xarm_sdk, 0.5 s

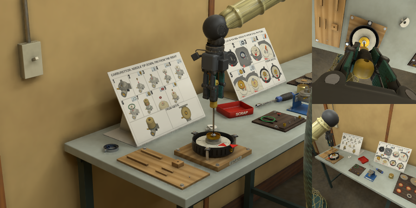R 621 -153 233, 1 0 -100, -8 -100 0, 31. Camera -315 1297 809, 60 -73 -34, -77 -63 -1
arm.set_servo_cartesian([621.2, -153.5, 233.0, 179.9, -0.5, -4.6])
arm.set_gripper_position(232)

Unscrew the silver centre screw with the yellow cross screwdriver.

arm.set_servo_cartesian([618.5, -153.1, 228.8, 179.8, 0.1, 42.5])
arm.set_gripper_position(3)
